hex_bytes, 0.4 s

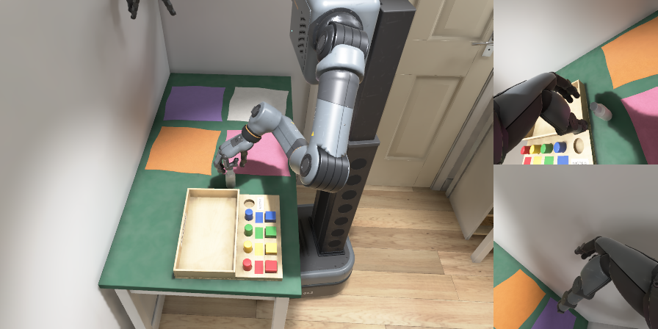R -288 524 1154, 0 100 0, -100 0 -10, 96, tips 17 -13 122, 29 106 123, 6 107 125, -18 107 121. L -48 919 882, 1 100 -2, 96 0 27, 50, tips 17 -14 124, 27 -80 125, 6 -80 125, -13 -40 66. Base. Camera 1051, 0 72 69, 100 0 0

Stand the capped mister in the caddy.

8008008008008008000008008008008008008008008008008008008009167D98CD7F482B9FD6FE7FF80E8008017F38008007F3800800800800800800800
